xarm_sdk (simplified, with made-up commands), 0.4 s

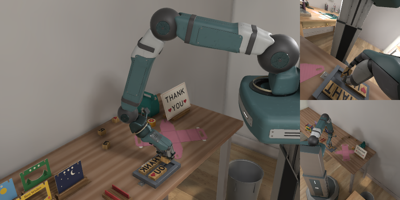R 395 -84 71, -16 -27 -95, -85 52 -1, 15, tips 15 26 125, 15 68 126, 7 44 69. Base. Camera 347 900 811, 9 -89 -45, -100 -9 -3
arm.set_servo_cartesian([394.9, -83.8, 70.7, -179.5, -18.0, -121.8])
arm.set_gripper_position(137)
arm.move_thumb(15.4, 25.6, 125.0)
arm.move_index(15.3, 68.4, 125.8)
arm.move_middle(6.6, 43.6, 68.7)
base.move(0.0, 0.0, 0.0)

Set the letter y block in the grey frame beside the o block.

arm.set_servo_cartesian([393.6, -83.1, 59.0, -180.1, -17.8, -121.0])
arm.set_gripper_position(3)
arm.move_thumb(15.1, 30.1, 123.3)
arm.move_index(15.7, 64.2, 125.0)
arm.move_middle(6.5, 43.6, 69.0)
